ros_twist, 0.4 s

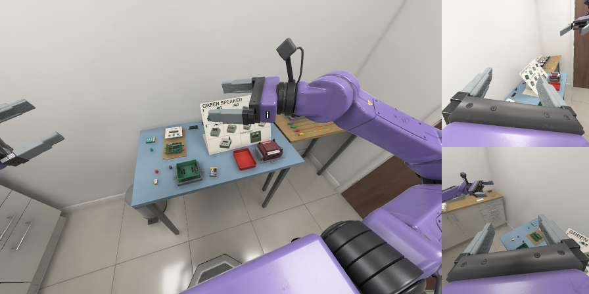R 420 -130 512, 59 78 -21, 81 -57 14, 94. L 516 281 483, 52 -85 6, -74 -49 -46, 94. Base. Head -19 48. Camera 125 -26 695, 63 -22 -74, -33 -95 0

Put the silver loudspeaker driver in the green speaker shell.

right_twist: {linear: {x: 0.000, y: 0.000, z: 0.000}, angular: {x: 0.00, y: 0.00, z: 0.00}}
right_gripper: {position: 0.094}
left_twist: {linear: {x: 0.120, y: -0.008, z: 0.074}, angular: {x: 0.19, y: -0.47, z: 0.66}}
left_gripper: {position: 0.094}
cmd_vel: {linear: {x: 0.000, y: 0.000}, angular: {z: 0.000}}
head: {pan: 0.00, tilt: 0.00}
